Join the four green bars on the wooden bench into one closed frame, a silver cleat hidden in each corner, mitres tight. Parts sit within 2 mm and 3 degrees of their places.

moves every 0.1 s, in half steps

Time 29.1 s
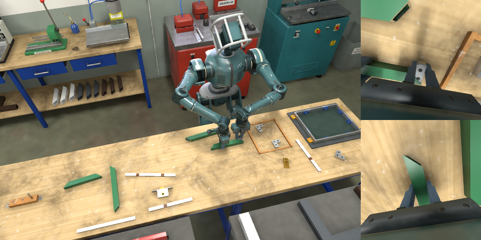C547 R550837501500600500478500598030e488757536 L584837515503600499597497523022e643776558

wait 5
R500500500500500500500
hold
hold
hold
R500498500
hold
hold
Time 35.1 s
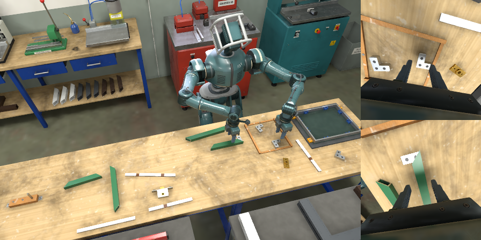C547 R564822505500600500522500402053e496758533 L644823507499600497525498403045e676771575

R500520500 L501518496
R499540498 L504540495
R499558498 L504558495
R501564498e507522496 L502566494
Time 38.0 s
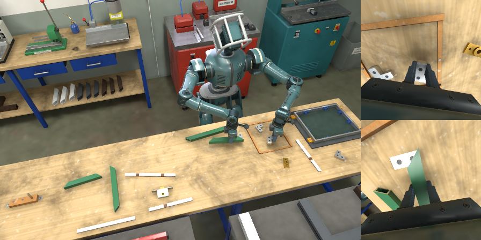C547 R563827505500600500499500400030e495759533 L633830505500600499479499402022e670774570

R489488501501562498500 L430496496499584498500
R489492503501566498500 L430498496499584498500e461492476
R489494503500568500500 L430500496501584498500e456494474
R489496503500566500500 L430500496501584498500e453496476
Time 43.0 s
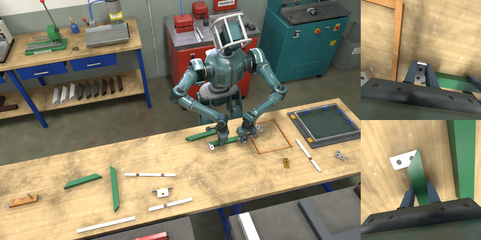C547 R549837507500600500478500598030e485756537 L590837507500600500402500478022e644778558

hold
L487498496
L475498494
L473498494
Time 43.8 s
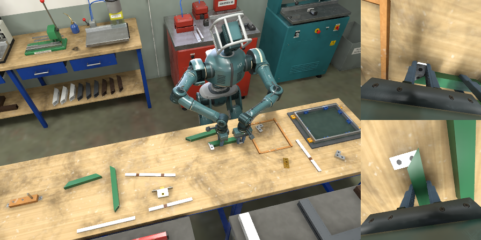C547 R549837507499600500478500598030e485756537 L584837505501600500403501478022e637778557

L496500499
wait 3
R500498500
hold
hold
R502500501
R500498500
hold
hold
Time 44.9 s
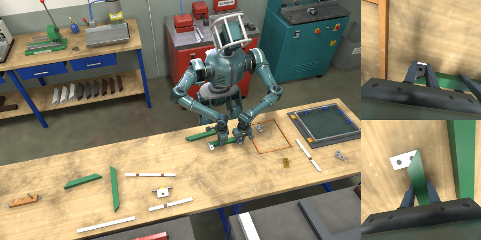C547 R548837507499600500478500598030e485756537 L584837505500600500403500477022e637778557

hold
hold
R502500501500500500518 L500500500499500502519
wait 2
L500500500500500500500
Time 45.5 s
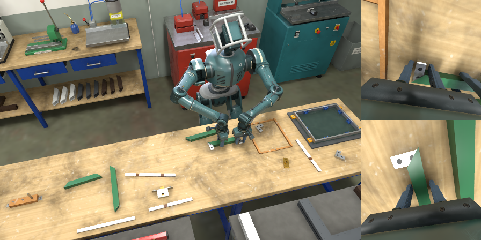C547 R549837507499600500478500598047e486756537 L584837505499600500403499477041e637778557

L500500500
hold
R500496500500500500504 L502494501500500500504
R499484502501500498500 L502480501
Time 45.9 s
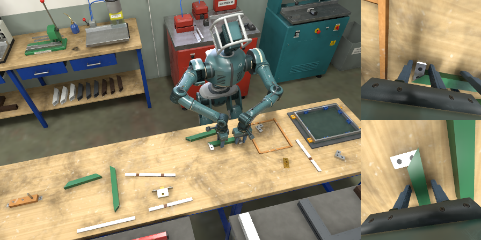C547 R549837507499600500478500598052e486756537 L584837505499600500403499478042e637778557

R494470500501492498500 L502460501
R481456494500476500500 L506442502500496500500
R463456483499456502500 L523438507500488500500
R447468476500434500500 L548448514500476500500
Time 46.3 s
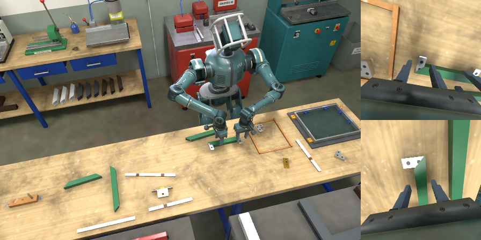C547 R544829505499600500460500592052e481753539 L586825506499600500404499473045e640773557

R434484470502420501500 L573464520502462499500
R428492468499412502500 L591480525502452499500e582490527
R428496468499412502500 L598492527502446501500e588494535
R428496468499410502500 L604500529502444501500e586500540
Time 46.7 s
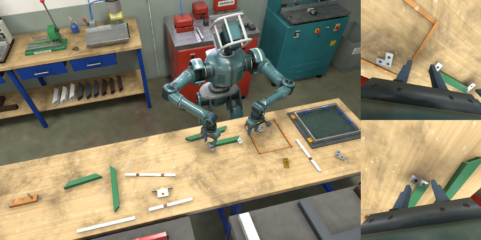C547 R531826499500600500418500557052e472755544 L602820510500600500415500447045e658771563

R428498468499410502500 L602502528502446501500e584502548
R428498468499410502500 L602500528502446501500
R426498468500410500500 L604500529502444499500
R428498468500410500500 L602500528502444499500
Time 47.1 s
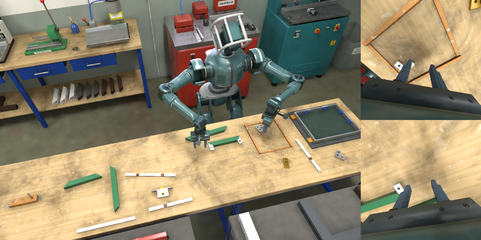C547 R513825491500600500401500485052e465758548 L627820518500600501450501414045e675771574

R428498468499412502500e487504509 L601500526500446500500
R428498468499410502500e489502509 L603500527500446500500
R428498468499410502500e489508509 L602500528502446499500
R428500468499410502500e492510506 L602500528502444499500
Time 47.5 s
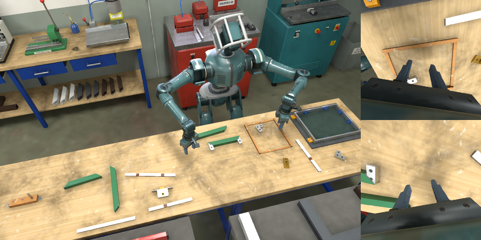C547 R499825485500600500426500432052e463760550 L647820524500600501484501401045e688772587

R428498468500410500500e498506501 L601502526500446500500
R430496469500412500500 L603502527500446500500
R430494469499412502500 L604500529501444498500
R432492469499414502500 L602500528501446498500e524490551
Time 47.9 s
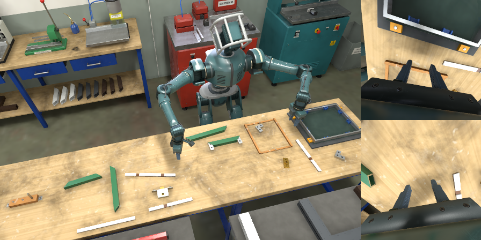C547 R483824478500600500485500401052e463761550 L670820530500600501526501404045e695772601

R443492475500426500500 L603500527500446500500
R461492482500448500500 L603500527500446500500
R478496489498470501500 L604500529501446498500
L604500529501446498500
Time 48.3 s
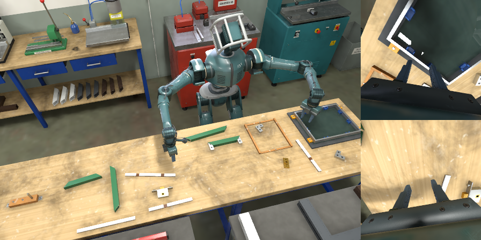C547 R472823473500600500533500406052e465762548 L695820538501600502568501426045e699771611

R498500499500498500500 L602500528500446500500
L603502527500446500500
L599502525501446498500
L596502527499448498500
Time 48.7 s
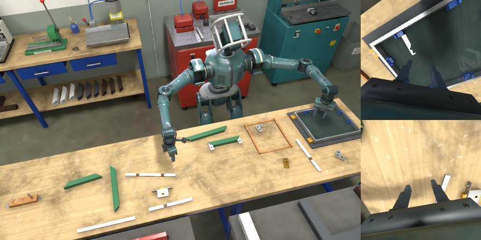C547 R472823473500600500534500406052e465763548 L715820544501600502589500455045e701771615

L583502523499456498500e502492507
L558502515501470498500
L531500507501484498500
hold
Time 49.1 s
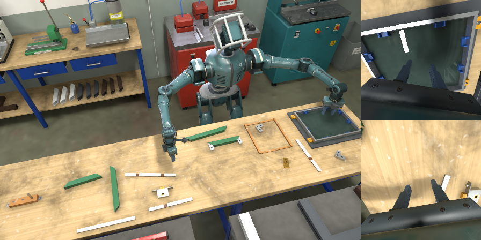C547 R472823473500600500534500406052e465762548 L730821548501600502599499483045e701770615

hold
L500500500500500500500
hold
hold
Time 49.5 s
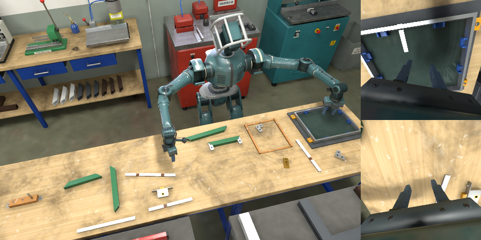C547 R472823473500600500534500406052e465762548 L731821549502600502599499485045e701770615

B500501498
B502506492
B504512484
B505518476
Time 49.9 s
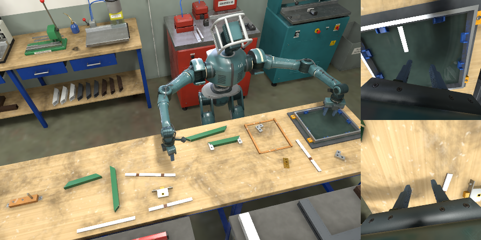C547 R470823475500600500532500405052e465762550 L731821544502600502598499482045e703770612

B506523469
B508527463
B510531457
B511533454
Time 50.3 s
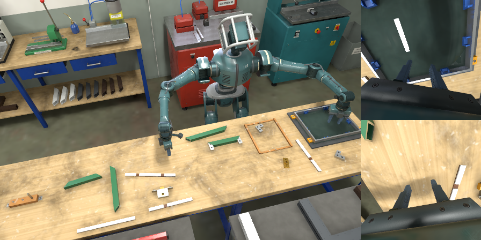C547 R466823484500600500523500403052e469762561 L733821529502600502596499473045e712770596

B511534453
B510534453
B510533454
B510530458
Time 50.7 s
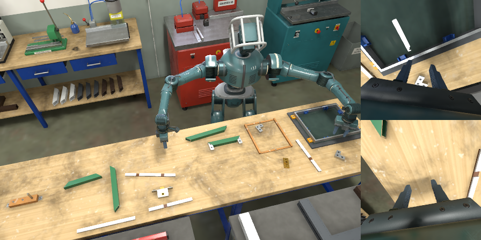C547 R461823500500600500507500400052e475762574 L731821501502600502591499458045e720770573

B509527463
B507523468
B505518475
B503513482
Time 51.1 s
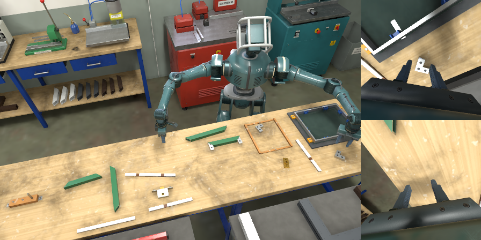C547 R459823510500600500497500400052e481762582 L728821484502600502586499449045e724770557

B502507490
hold
hold
hold
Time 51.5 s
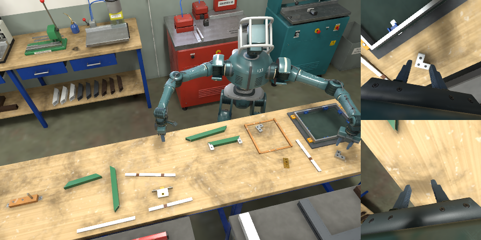C547 R459823512500600500495500400052e482762584 L727821481503600502585499447045e725770554

hold
hold
L500512500500502500500
L501528502500504500500
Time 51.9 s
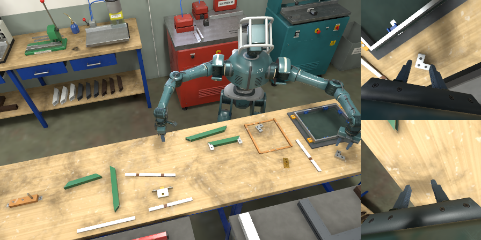C547 R459823512500600500495500400052e482762584 L727823481503600501584499446045e725771554

L501548502500506500500
L501558502500508500500
L502558501500506500500
L500550500
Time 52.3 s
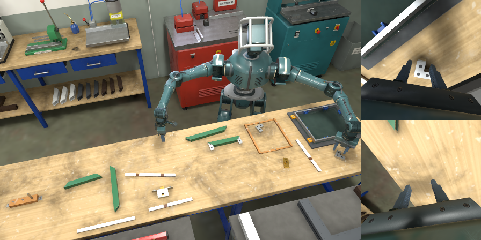C547 R459823512500600500495500400052e482762583 L728834481503600502582499443045e725774555

L498534499500502500500
L500518500
hold
hold
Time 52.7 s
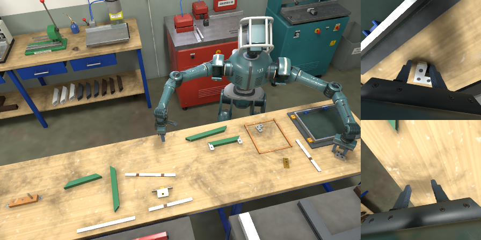C547 R459823512500600500495500400052e482762583 L728838482503600502582499442045e725776555

hold
L500500500500500500460
L500500500500500500460
L500500500500500500460
L500500500500500500465
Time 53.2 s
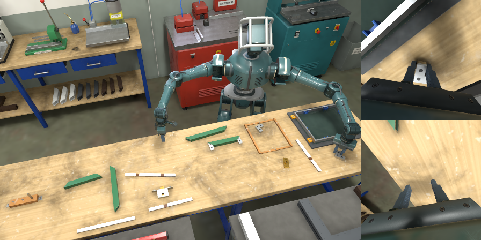C547 R459823512500600500495500400052e482762584 L728838482503600502582499442023e725776555

hold
hold
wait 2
R502500499 L500486500
R503500497 L500468500
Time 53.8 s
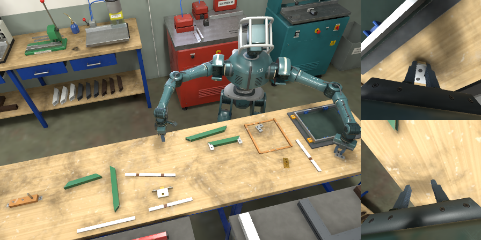C547 R459823512500600500495500400052e482762584 L728837482503600502582499442022e725775555

R504498495 L498446499500502500500
R504498495 L492430500500506500500
L471434500500524500500
L444448498500542500500
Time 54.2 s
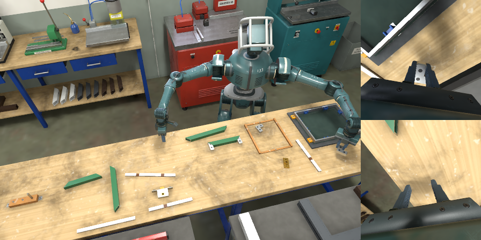C547 R460822511500600500495500400052e482762583 L725824481502600501576499435022e725772555

L418468496502560499500e490486484
L399484497502576499500
L390494496502582501500
L391500495502582501500
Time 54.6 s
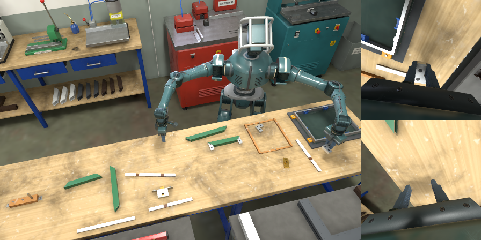C547 R460822511500600500495500400052e482762583 L704819480503600502533500405022e722771550

L391500495502582501500
L390500496502584501500
L392500497502582501500e461496461
L393500495502582501500e456492460
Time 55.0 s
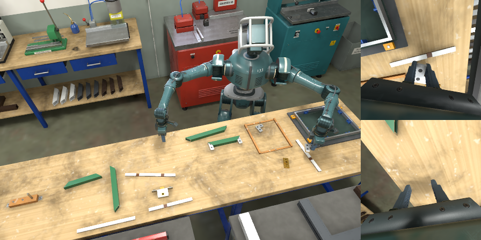C547 R460822511500600500495500400052e482762583 L680820479503600502470503405022e714771542

L393498495500582500500
L391498495500582500500
L393500495502580501500
L393500495502582501500
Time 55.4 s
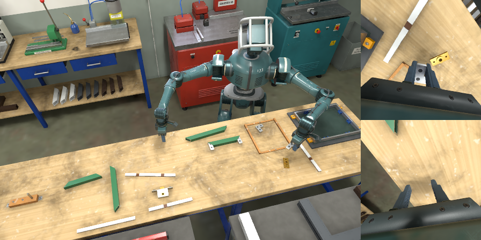C547 R460822511500600500495500400052e482762583 L656820477503600502419503441022e701771533

L393500495502582501500
L393500495500582500500e423492464
L393500495500582500500
L393500495500582500500
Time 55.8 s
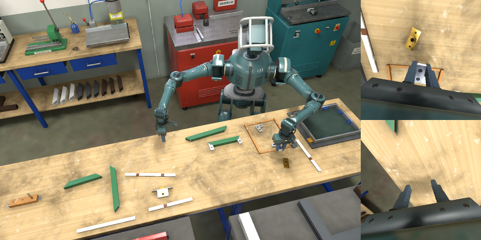C547 R460822511500600500495500400052e482762583 L632820476503600502400503500022e684770525

L395504496501580502500
L403508496501574502500
L428510497500556500500
L454508499500536500500
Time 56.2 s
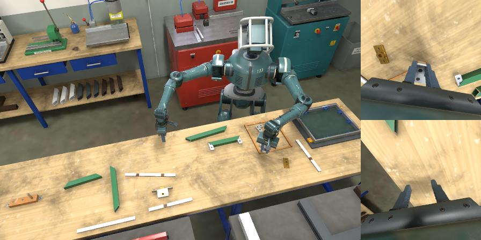C547 R460823511500600500495500400052e482762583 L612821474503600502414502551022e666770522

L480504498499518502500
L494500498
L500500500
hold
hold
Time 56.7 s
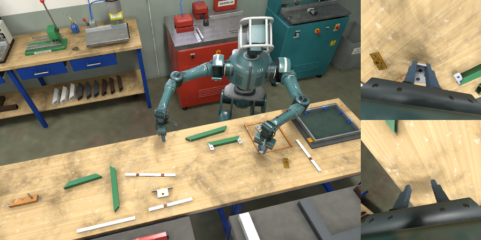C547 R460822511500600500495500400052e482762583 L609822474502600501419501558022e663771522

B500497501
B500492502
B500487504
B499483506
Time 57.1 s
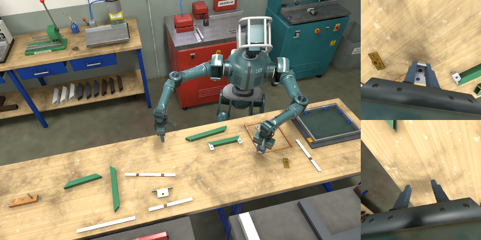C547 R457822511500600500495500400052e479762582 L607822475502600501418501557022e661771523

B499478507
B499474508
B499470509
B499468510
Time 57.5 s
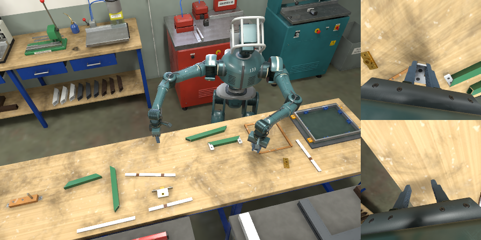C547 R451822510500600500498500400052e469762582 L601822477502600501417501556022e653771527

B499466511
B499465511
B499464511
B500464511
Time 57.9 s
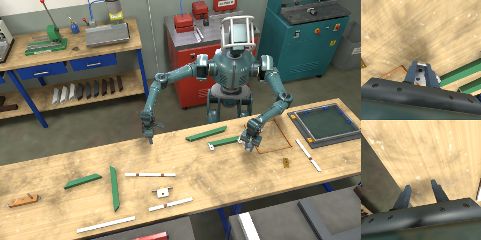C547 R439822508500600500501500400052e456762580 L591822480502600502415501553022e641771532

B500465511
B499466511
B499469510
B499473509
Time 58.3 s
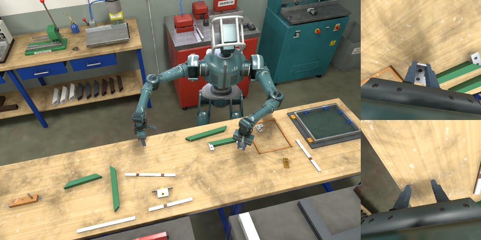C547 R428823505500600500504500400052e442762578 L580822482502600502413501550022e629771536

R502500501 B499476508
B499480506
B500485504
B500490503
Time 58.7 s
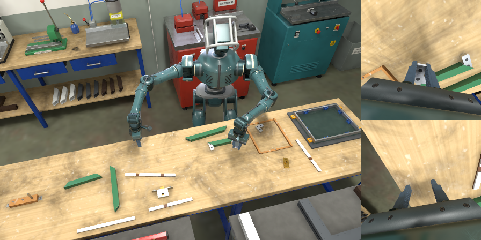C547 R421823503500600500506500400052e434762577 L574822484502600502412501548022e622771538

B500495502
hold
B500498501
B501494502
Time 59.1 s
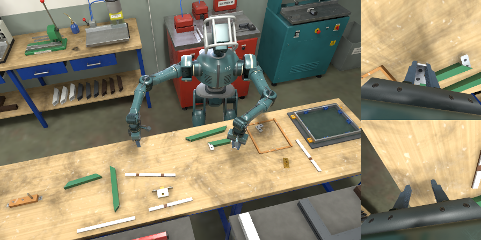C547 R420822503500600500507500400052e433762576 L573822484502600502412501547022e621771538

B501490503
B502488504
B502486505
B503483506
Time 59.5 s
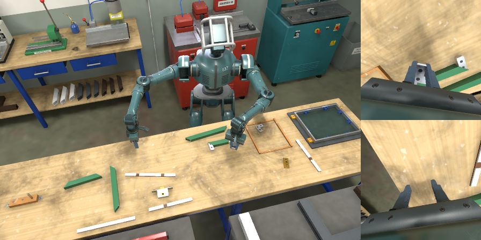C547 R416822501500600500508500400052e429762574 L569822484502600502411501546022e617771539

B503480507
B503478507
B503476508
B504473509
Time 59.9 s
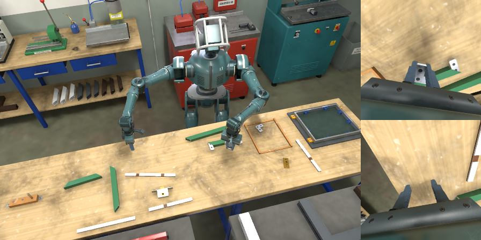C547 R409822497500600500510500401052e420762571 L563822483502600502410501544022e609771539

B504471510
B505470510
B505468511
B505466512
